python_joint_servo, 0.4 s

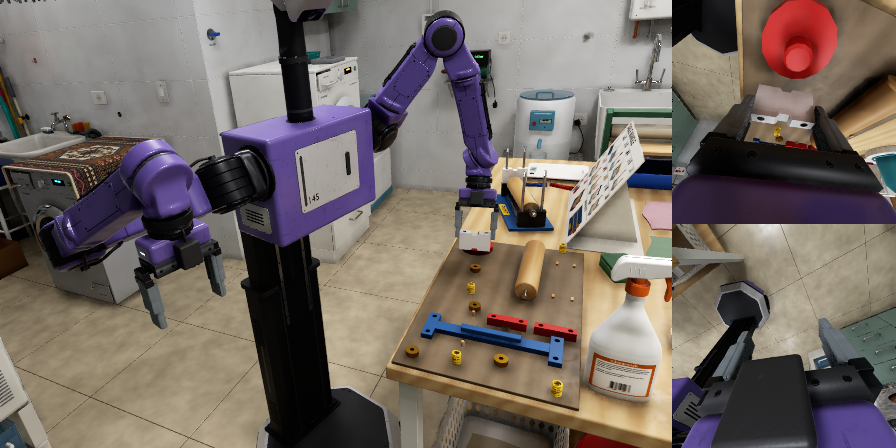R joints 114 118 96 132 -5 -163 91, 259 -460 270, 0 0 -100, 0 -100 0, 94. L joints 149 10 -32 136 77 -41 -151, 331 327 79, 16 -37 -91, 92 39 0, 80. Torso joints 803. Base. Camera 864 -729 661, -64 64 -42, 73 68 -9
right.servo_j([1.997, 2.053, 1.675, 2.309, -0.093, -2.853, 1.580])
right.gripper.move(0.094)
left.servo_j([2.597, 0.175, -0.554, 2.376, 1.336, -0.721, -2.637])
left.gripper.move(0.080)
torso.move(0.803)
base.move(0.000, 0.000, 0.000)

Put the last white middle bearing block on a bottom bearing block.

right.servo_j([1.994, 2.053, 1.679, 2.308, -0.090, -2.854, 1.581])
left.servo_j([2.686, 0.089, -0.799, 2.219, 1.170, -1.062, -2.283])
left.gripper.move(0.071)
